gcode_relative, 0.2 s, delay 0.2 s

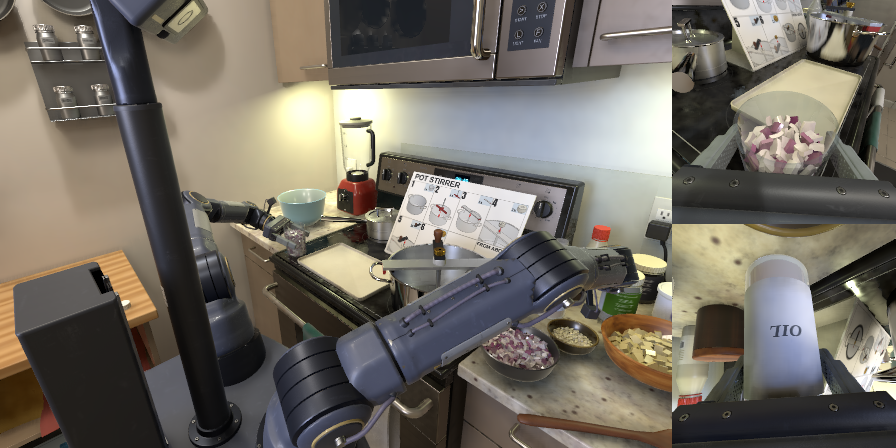R 766 -237 97, 56 61 -56, -74 67 0, 78. L 508 493 60, 43 -82 -37, -88 -47 0, 96. Base. Camera -145 -499 585, 59 71 -37, 75 -65 -5

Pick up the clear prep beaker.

T1 G91 G1 X-0.2 Y0.9 Z-0.4 A0.0 B0.0 C0.0 S110.0
T2 G91 G1 X-0.7 Y-0.2 Z-0.2 A-0.1 B0.2 C0.0 S65.0
